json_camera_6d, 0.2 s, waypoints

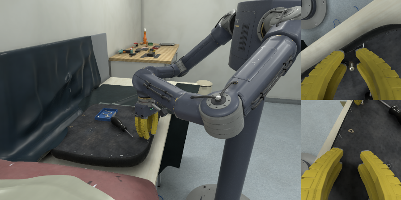R -8 57 1061, 1 89 -46, -100 -2 -5, 31. L -12 150 868, 3 93 36, -62 30 -73, 20. Camera 563, 1 -92 -39
{"right": {"position": [-0.008, 0.057, 1.061], "rotation": [0.053, -0.458, -0.887, -0.999, -0.017, -0.051], "gripper": 0.031}, "left": {"position": [-0.012, 0.150, 0.868], "rotation": [0.787, 0.199, -0.584, -0.616, 0.301, -0.728], "gripper": 0.020}}

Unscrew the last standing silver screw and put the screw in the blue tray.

{"right": {"position": [-0.007, 0.063, 1.063], "rotation": [0.044, -0.456, -0.889, -0.999, -0.008, -0.045], "gripper": 0.030}, "left": {"position": [-0.014, 0.150, 0.867], "rotation": [0.725, 0.226, -0.651, -0.688, 0.276, -0.671], "gripper": 0.019}}
